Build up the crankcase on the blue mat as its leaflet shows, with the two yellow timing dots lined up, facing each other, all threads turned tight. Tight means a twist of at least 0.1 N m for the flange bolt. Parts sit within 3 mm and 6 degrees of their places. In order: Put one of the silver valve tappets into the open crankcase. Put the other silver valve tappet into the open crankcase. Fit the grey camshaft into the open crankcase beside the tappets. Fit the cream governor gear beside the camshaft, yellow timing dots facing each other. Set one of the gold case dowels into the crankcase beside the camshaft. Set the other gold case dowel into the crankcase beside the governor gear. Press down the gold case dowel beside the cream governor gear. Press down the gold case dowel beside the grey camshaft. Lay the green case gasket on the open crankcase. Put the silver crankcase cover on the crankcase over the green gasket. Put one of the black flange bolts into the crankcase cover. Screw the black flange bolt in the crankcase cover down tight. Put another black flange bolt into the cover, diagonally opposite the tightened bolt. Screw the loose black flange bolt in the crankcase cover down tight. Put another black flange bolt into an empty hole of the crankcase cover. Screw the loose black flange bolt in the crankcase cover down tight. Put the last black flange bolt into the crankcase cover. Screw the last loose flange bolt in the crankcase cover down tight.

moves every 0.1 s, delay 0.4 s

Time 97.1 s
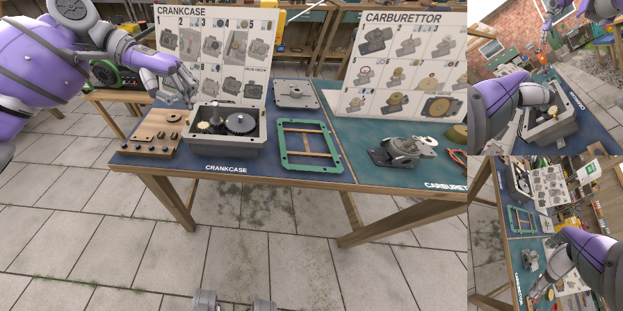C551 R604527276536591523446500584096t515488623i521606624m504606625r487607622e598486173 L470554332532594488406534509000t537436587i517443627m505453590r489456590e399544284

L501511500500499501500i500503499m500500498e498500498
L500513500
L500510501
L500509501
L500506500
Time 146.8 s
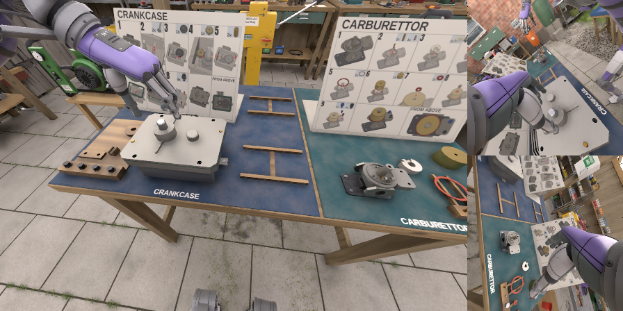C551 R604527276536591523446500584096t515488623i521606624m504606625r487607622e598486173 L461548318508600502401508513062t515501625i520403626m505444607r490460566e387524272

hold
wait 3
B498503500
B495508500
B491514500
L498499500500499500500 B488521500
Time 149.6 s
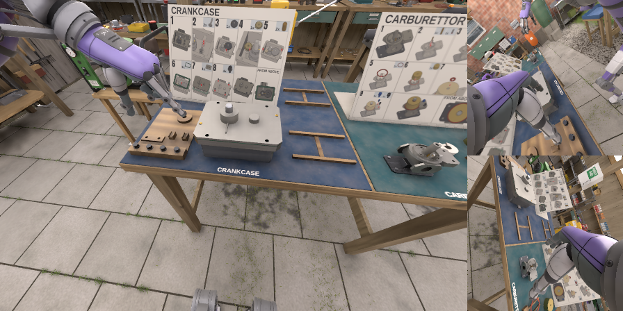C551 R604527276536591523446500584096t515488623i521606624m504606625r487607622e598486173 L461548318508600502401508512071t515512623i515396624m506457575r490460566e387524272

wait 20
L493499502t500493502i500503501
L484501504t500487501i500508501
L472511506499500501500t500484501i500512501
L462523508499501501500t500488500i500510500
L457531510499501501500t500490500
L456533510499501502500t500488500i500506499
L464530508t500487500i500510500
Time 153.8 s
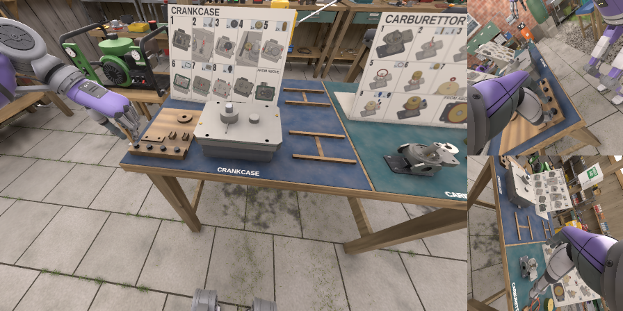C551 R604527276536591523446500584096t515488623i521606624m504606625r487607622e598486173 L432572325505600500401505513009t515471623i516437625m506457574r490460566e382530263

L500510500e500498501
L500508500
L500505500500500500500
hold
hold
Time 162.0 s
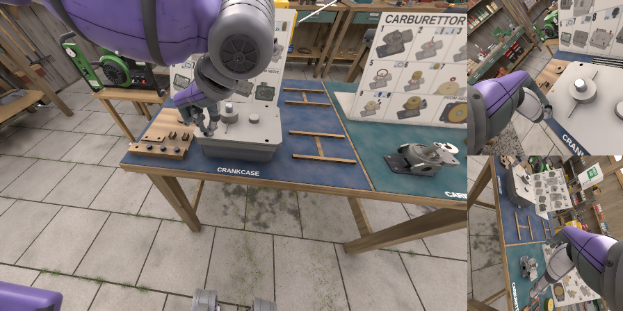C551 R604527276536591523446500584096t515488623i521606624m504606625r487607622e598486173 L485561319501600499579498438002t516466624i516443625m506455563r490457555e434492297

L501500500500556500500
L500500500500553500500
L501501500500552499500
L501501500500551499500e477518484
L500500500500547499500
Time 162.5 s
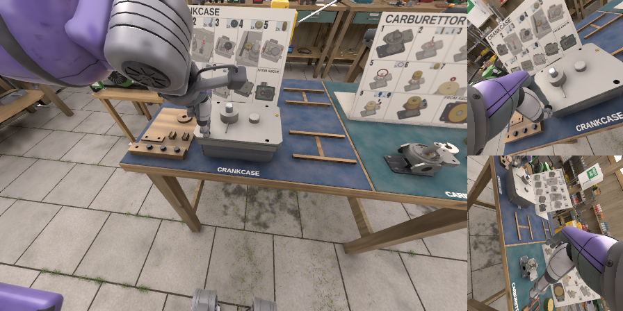C551 R604527276535591523446500584096t515488623i521606624m504606625r487607622e598486173 L485561319500600498492498400002t516466624i516443625m506455563r490457555e411499289

L500501500500546500500e496507498
L501501500500546500500
L501500500500546500500
L500501500500550500500e518510520
L500501499500555500500
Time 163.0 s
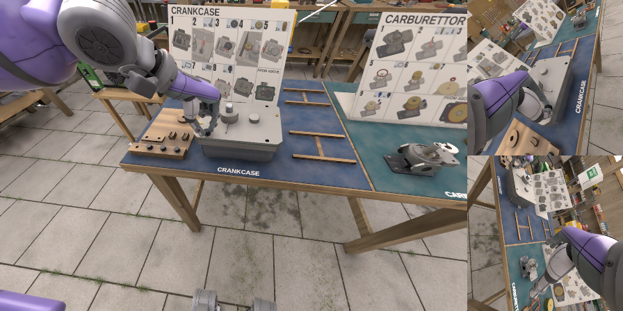C551 R604527276536591523446500584096t515488623i521606624m504606625r487607622e598486173 L485561319499600499421498439002t516466624i516443625m506455563r490457555e396510280

L500500499500556500500
L500501499500556500500e538506529
L500501499500557501500
L500500499500556501500e543501524
L500501499500555501500
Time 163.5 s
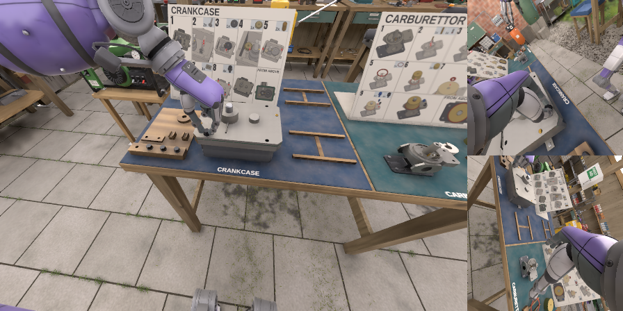C551 R604527276536591523446500584096t515488623i521606624m504606625r487607622e598486173 L486561319499600501405499532002t516466624i516443625m506455563r490457555e402514288

L500501499501550501500e537499515
L500500499501531502500
L500500500501512502500
Lt498489497i502512496
hold
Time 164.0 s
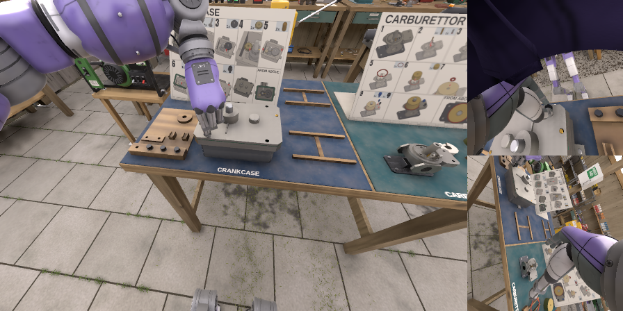C551 R604527276536591523446500584096t515488623i521606624m504606625r487607622e598486173 L486561318501600501468499595002t516466624i516443625m506455563r490457555e422517301

L500500500499500501500t498493498i501508497
L499500502496499500500t500498499i500502499
L499500503494497500500t501500500i500499500
L500500502495495500500t501501500i500499500
L500501501498492500500t501503500i500499499
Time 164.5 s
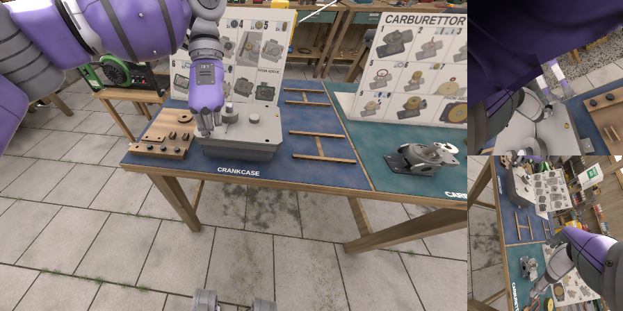C551 R604527276536591523446500584096t515488623i521606624m504606625r487607622e598486173 L486561318500600502495498600002t516467624i517444625m506455563r490457555e428517303

L499501500500486500500i500498499
L499500500500477500500t500503500e479498492
L499500500500463500500t500501500
L499500500500452500500i499498500m500500502r500501503
L499499500500446499500t499500500i499498501m500499503r500502505e452499474
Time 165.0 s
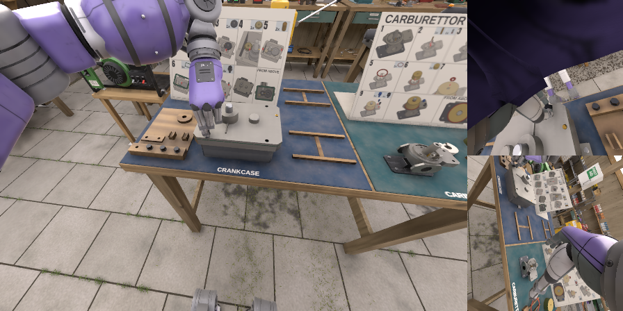C551 R604527276536591523446500584096t515488623i521606624m504606625r487607622e598486173 L485561319501600495485505599006t517468624i516441625m506455563r490457555e429518303

L499499500500445499500m500499503
L500499500500445500500m500501506r500501505e458493467
L500501499500447500500t499500500i500499500r500501504
L500499499501450499500m500500504r500501504e471490470
L500499499501454499500m500500502r500500503e480483475
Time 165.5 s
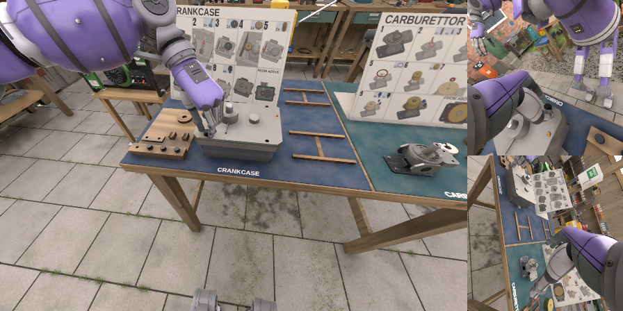C551 R604527276535591523446500584096t515488623i521606624m504606625r487607622e598486173 L485561319504600497419505559009t517470624i516437625m506455565r490459559e411519295

L500499499500457499500m500500502
L500500499500458499500r500500502
L500500499500459500500m500500502e498499498
L500500500500457500500e505509509
L501500501500454500500m500500502e513509519
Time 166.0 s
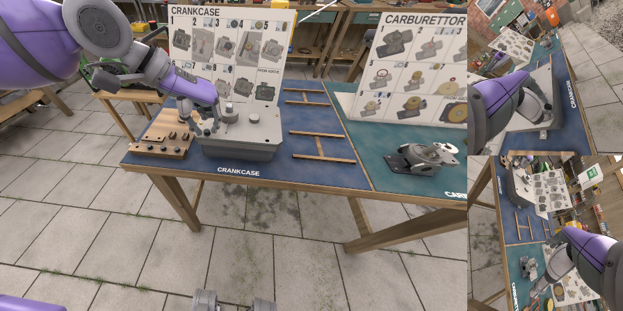C551 R604527276536591523446500584096t515488623i521606624m504606625r487607622e598486173 L485561319504600502404504473010t515470624i516436625m506455571r490460565e395513280

L501499501500451500500
L501499501501447500500m500501501
L501499501501446500500e551477533
L501500500500445500500e557476531
L501500500500444501500e560473525
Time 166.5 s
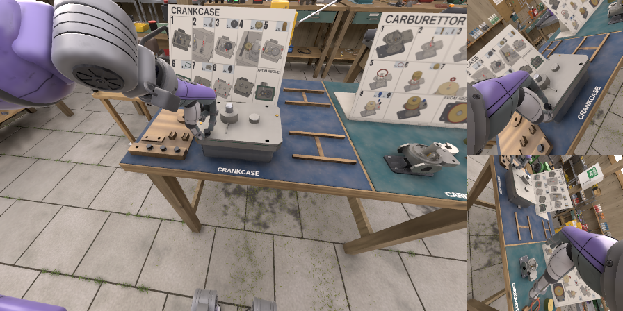C551 R604527276536591523446500584096t515488623i521606624m504606625r487607622e598486173 L485561318502600504453504412009t515470624i516436625m507456573r490460566e396512281

L501501500499444501500e561470516
L500500500499445502500e556470508
L500499500500445502500e550473502
L500499500500459501500e535484500
L500499500500481500500
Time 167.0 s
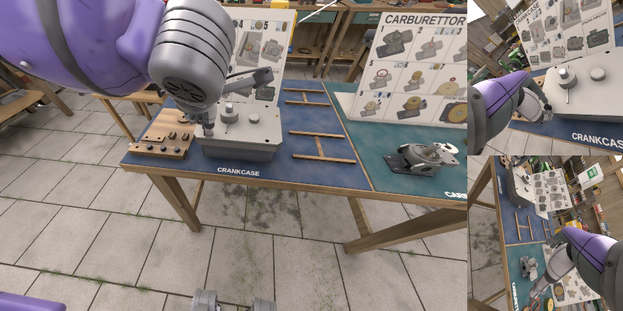C551 R604527276536591523446500584096t515488623i521606624m504606625r487607622e598486173 L485561319499600505547505412009t515470624i516436625m507457574r490460566e421502296

L499500500500495500500
hold
hold
Lt500496500i500505500
hold
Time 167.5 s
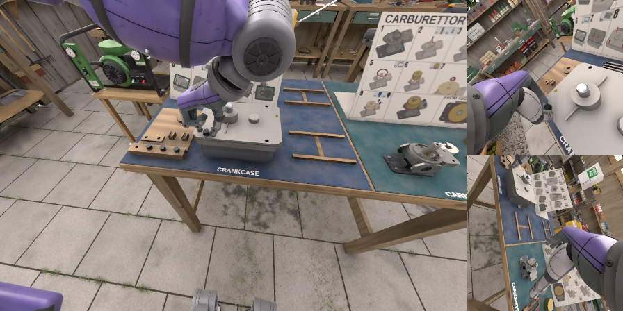C551 R604527276536591523446500584096t515488623i521606624m504606625r487607622e598486173 L485561319495600502592505461009t515470624i516436625m507457574r490460566e441492298

Li500505500
L500500500500501500500t500496500i501505500
Li501505500
L500500500500502500500t499499499i500502499
L500500500500502500500t500493498i501508497m500500499r500500498
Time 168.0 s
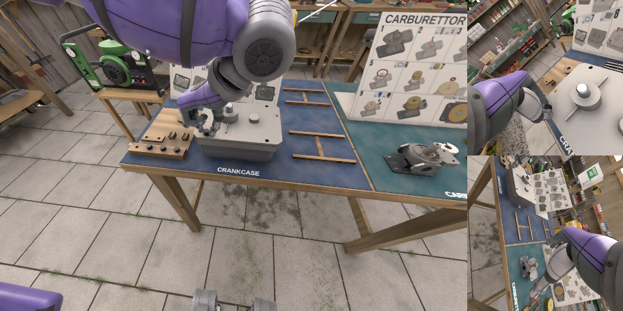C551 R604527276536591523446500584096t515488623i521606624m504606625r487607622e598486173 L485561319495600502592505461004t515467624i516440626m507457574r490460566e441492298

L500500500500503500500t501487495i502514494m500500497r500500497
L500500500500508500500t502484494i503517493
L500500500500515500500m500500497r500500497
L500499500500528500500t501484495m500500497r500500497e482496494
L500499500500543500500m500500497
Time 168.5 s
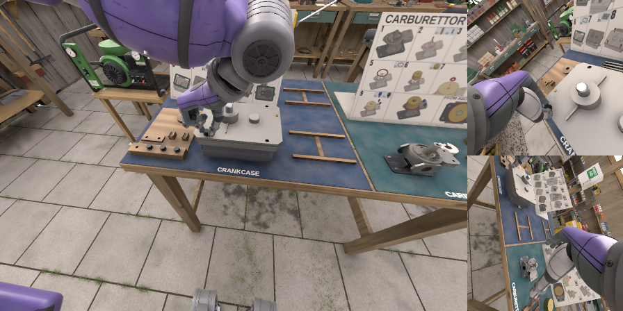C551 R604527276536591523446500584096t515488623i521606624m504606625r487607622e598486173 L485561319495600502591505458002t515466624i516442625m507457574r490460565e441492298

L500500500500551500500m500500497r500500497
L500500500500554499500e444518486
L500500500500554499500m500500497r500499497e439534484
L499500500500555500500
L499500500500554500500
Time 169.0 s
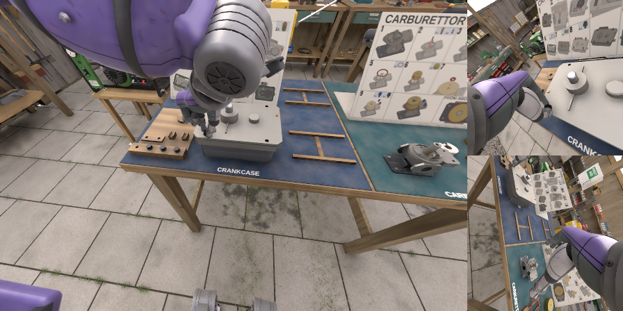C551 R604527276535591523446500584096t515488623i521606624m504606625r487607622e598486173 L485561319497600504558505419000t515465624i516442625m507456569r490460561e432491296

L500500500500553500500t502485495m500500497r500499498
L499500500500549500500
L499500500500547500500e481512482
L500500500500543500500m500499499r500499499
L500500501499541499500
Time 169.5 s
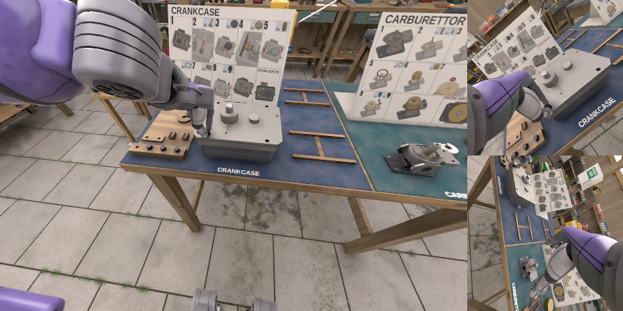C551 R604527276535591523446500584096t515488623i521606624m504606625r487607622e598486173 L485561319502600505464505407000t515465624i516442625m507456566r490459558e402505285

L500500501499542499500e504508507
L500500501500544500500
L500500500500549500500
L500500500500552500500e527507528
L501500500500554500500
